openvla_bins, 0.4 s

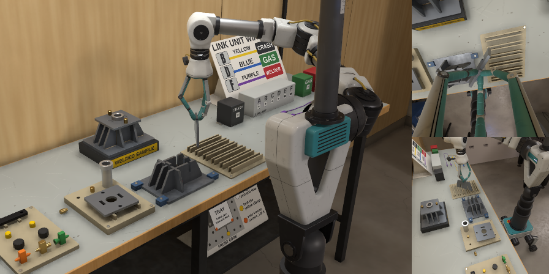R -24 -65 1709, -2 90 44, 100 -1 7, 2, tips 0 -12 198, 5 3 197, -4 3 197. Base. Camera 868, 2 -90 -44

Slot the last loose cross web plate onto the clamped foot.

106 151 89 131 51 90 30 128 128 128 129 128 129 127 128 129 128 128 128
